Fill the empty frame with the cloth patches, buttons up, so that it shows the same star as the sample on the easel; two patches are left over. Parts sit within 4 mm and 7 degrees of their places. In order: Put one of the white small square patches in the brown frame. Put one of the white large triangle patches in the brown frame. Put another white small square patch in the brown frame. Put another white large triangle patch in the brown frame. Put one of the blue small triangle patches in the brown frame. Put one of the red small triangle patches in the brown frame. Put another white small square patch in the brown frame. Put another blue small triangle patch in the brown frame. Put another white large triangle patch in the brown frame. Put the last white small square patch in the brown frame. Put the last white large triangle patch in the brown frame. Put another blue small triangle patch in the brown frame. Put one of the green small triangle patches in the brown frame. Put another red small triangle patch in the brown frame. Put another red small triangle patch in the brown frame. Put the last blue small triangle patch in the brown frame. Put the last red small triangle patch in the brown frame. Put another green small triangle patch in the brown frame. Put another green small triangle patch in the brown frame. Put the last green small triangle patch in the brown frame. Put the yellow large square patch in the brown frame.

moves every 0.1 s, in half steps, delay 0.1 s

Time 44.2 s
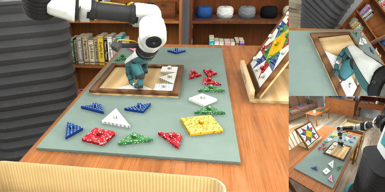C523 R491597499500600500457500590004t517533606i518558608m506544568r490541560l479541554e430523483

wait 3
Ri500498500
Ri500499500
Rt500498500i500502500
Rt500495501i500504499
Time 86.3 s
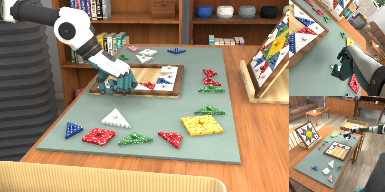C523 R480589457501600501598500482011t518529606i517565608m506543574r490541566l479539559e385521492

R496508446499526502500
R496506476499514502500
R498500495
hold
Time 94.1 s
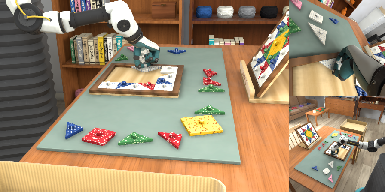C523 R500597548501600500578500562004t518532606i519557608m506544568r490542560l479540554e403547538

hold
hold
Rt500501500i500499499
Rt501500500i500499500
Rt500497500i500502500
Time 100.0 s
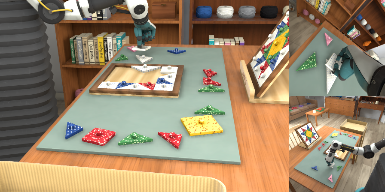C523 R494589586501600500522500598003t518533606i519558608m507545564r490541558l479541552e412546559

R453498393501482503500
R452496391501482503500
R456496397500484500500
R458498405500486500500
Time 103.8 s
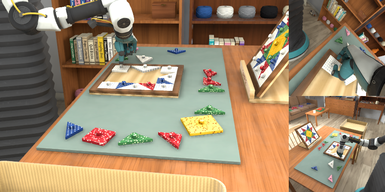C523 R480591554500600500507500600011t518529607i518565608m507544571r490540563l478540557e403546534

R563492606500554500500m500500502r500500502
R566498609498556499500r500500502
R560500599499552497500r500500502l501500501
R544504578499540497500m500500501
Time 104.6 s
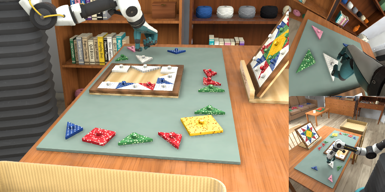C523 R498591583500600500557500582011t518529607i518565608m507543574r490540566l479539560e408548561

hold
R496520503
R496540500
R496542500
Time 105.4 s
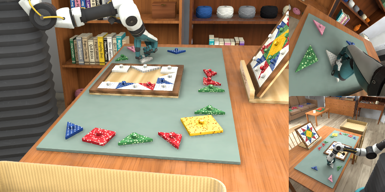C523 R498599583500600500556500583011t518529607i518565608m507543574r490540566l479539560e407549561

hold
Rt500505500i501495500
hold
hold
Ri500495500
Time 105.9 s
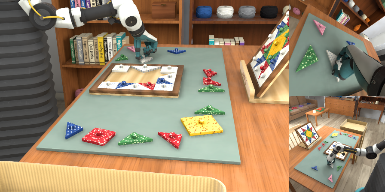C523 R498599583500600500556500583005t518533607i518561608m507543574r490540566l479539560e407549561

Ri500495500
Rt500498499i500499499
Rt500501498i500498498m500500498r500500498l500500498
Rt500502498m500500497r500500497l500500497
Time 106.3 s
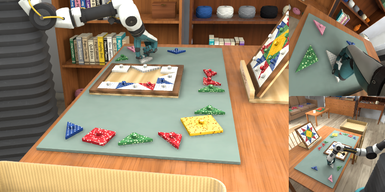C523 R498599583500600500556500583005t518532606i518558607m507544574r490540566l479539559e407549561

R499492502t500505498i500497499m500500497
R499484502t500503499m500500497r500500497l501500497
R499474502t500503499i501496499m500500497r500500497
R497466501m500500497l501501498
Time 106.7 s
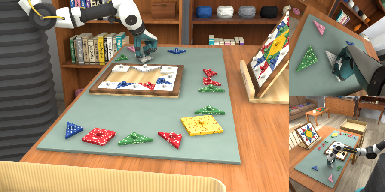C523 R498598583501600500556500583003t518534606i518558608m507544570r490540563l479539556e407549561

R495460493500502500500m500500497r500500497l500501498
R487460478499506502500m500500497
R479468458499510502500
R468480439500514500500m500501498r500501498l500501499
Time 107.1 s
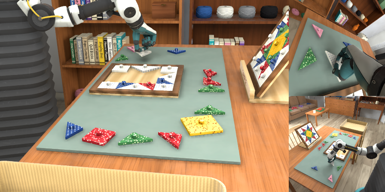C523 R496590579500600500559500580002t518534606i519558608m507544566r490540559l479540554e405550558

R460494419500516500500
R453498407500520500500
R452498400500522500500m500500499r499501499l500500499
R452496400500522500500
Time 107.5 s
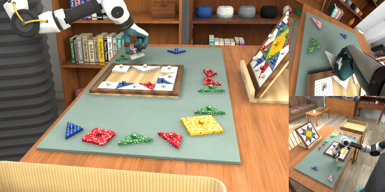C523 R487589560500600500570500571003t518534606i519558608m507545565r490541558l479541553e393553540

R452496400500522500500
R450498399500522500500
R454498405500520500500
R457498411500518500500
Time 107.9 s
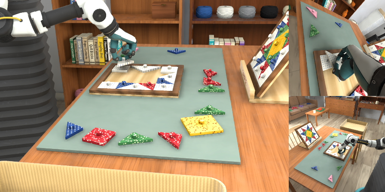C523 R477589539500600500580500560003t518534606i519558608m507544564r490542557l478541552e380546515

R465498431500514500500
R474500449500512500500
R482502469
R493500487
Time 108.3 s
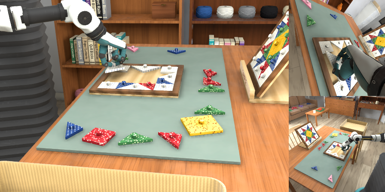C523 R472590527500600500585500553003t518534606i519558608m507544564r490542557l478541552e373536502

hold
hold
hold
hold
R498512504500506500500t501502499i501495497r500501500
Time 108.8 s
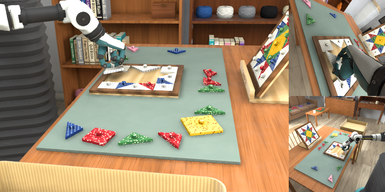C523 R472590527500600500585500553003t518534606i519558608m507544564r490542557l478541552e373535501

R500526504500512500500
R500526504
R501514503
R500508500
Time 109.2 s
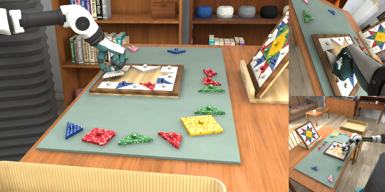C523 R472594527500600500588500548003t518534606i519558608m507544564r490542557l478541552e372539505

R500508500
R499508502
R498506504
R498504504
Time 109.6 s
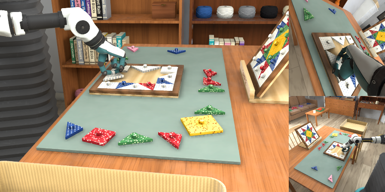C523 R472597527500600500588500548003t518534606i519558608m507544564r490542557l478541552e372541507

R497502501
R497500501
R495500502
hold
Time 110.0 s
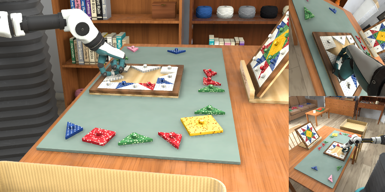C523 R471598527501600500588499548003t519534606i519558608m507544564r490542557l478541552e371541507

hold
R499498502
hold
Rt500502499i500496498
Rt500501500i500499500
Rt500499500i500501500
Rt500496501i500503500
Rt500494501i500505500
hold
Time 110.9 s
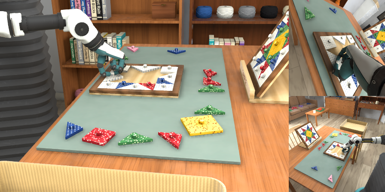C523 R471598527500600500588500548006t518531607i519560607m507544564r490542557l478541552e371541507

Rt500497500
Rt500498499
R499496502
R499486502
R501472498500502500500t500501500i500501500m500500501r500500501l500500501
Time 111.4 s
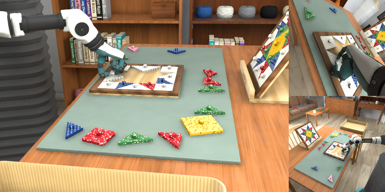C523 R471597527500600500588500548012t519527606i519563608m507544564r490542557l478541552e371540506

R509458482500504500500i499502500m500499505r500498503l500499504
R516456463500508500500t499501501m500500506r500498504l500499503
R526468439500512500500m500500506r500499502
R531486417500516500500m499500505r500500502l501499503
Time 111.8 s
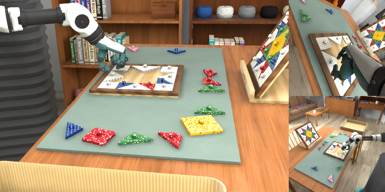C523 R473591523500600500589500546011t518528606i518565608m507544569r490541560l478540555e373535501

R533496398500518500500r500500502
R528496391500520500500m500500502l501499503
R518496388500522500500m500500501r500500502
R510496386498522499500r500500502l500500502
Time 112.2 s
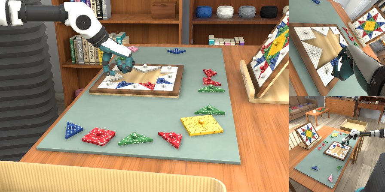C523 R480590500500600501595500532011t518528607i518565608m506544573r490541563l479539558e379525494

R499496390498522499500r500500502
R491496393498522499500r500500502
R480496394498524499500
R471496398498522499500
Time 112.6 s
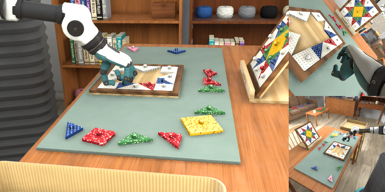C523 R479590477500600500599500517011t518528607i518565608m506544574r490541565l478539560e380518490

R461496400500522500500
R452496400500522500500
R440496401499522502500
R433496406497522501500
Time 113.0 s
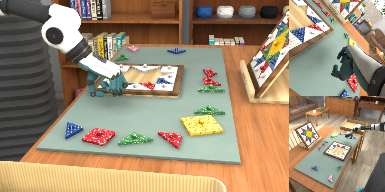C523 R473590458500600501600500503011t518528607i518565608m506544574r490541566l478539560e379512486

R430496413498522499500
R434496427500518500500
R445500445500514500500
R458504463499510502500
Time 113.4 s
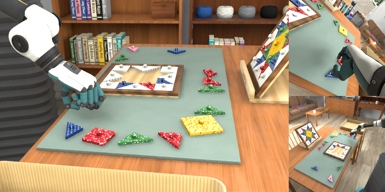C523 R458590437501600500599500487011t518528607i518565608m506544574r490541566l478539560e377502482

R475504483
hold
R497496505500500500500
R497494505
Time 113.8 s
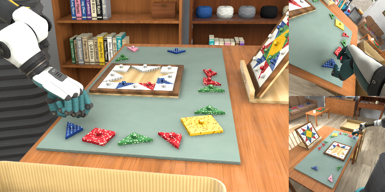C523 R454591433500600500599500484011t518528607i518565608m506544574r490541566l478539560e377502482

hold
hold
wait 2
R499494506
R498492508
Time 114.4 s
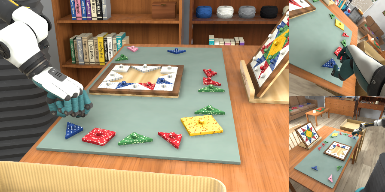C523 R454591434500600500599500484011t518528607i518565608m506544574r490541566l478539560e377502482

hold
R497494505
hold
hold
R499518502
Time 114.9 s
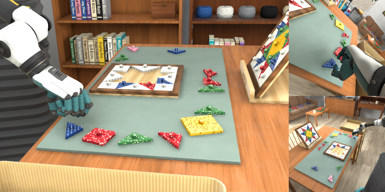C523 R454591434500600500599500484011t518528607i518565608m506544574r490541566l478539560e377501481

R499538502
R499544506
R500524504
R499508506
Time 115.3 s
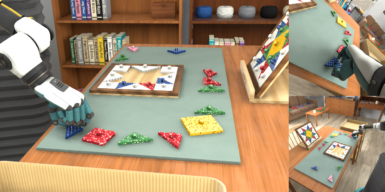C523 R454599434500600501599500484011t518528607i518565608m506544574r490541566l478539560e379512486

hold
R497496505
hold
Rt500505500i500496501
hold
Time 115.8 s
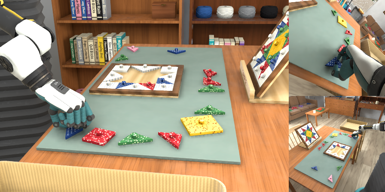C523 R454599434500600500599500484011t518528607i518565607m506544574r490541566l478539560e379513486

Ri500495501
Rt500498499i500495500
Ri501495500
Ri501495500
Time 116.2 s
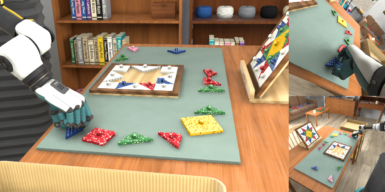C523 R454599434500600500599500484006t518530607i518560608m506544574r490541566l478539560e380513486

Rt500499500i501495500
Ri500495500
Ri499500500
Rt500503499i500499499m500500499r500500499l500500499
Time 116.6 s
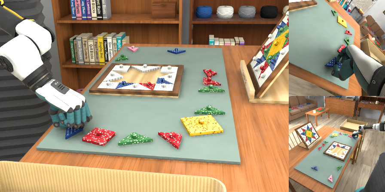C523 R454599434500600500599500484006t517529606i519555608m506544574r490541566l478539560e380513486

R496496504t500504498i500498498m500500497r500500497l501500497
R496488503t500504499
R498480504m500500497r500500497
R500466504i501495498m500500497r500500497l501501497
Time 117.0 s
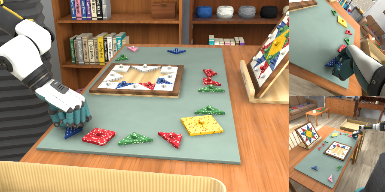C523 R454599434500600500599500484004t518531606i519556608m506544571r490540563l479539557e379511485

R502458505m500500497
R520454514500498500500m500500497r500500497
R543460531500496500500i501496498m500500497r500501497l500500498
R571472547500492500500
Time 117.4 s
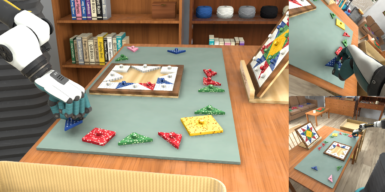C523 R456592435500600500599500485004t518532606i519556608m506544568r490540560l479540554e378505483

R588486560500490500500m500501498l500501498
R599496574500488500500
R603496585498486499500i501495497m500501499r500501499l500501499
R593496591498486499500
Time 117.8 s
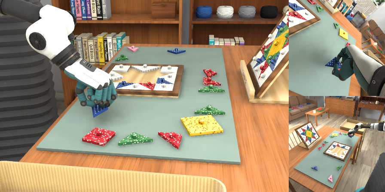C523 R472589446500600501600500491004t518532606i519556608m506545565r490541558l479540552e385515489

R580494594500486500500
R567496599500486500500
R553496599498486499500
R539496600498486499500
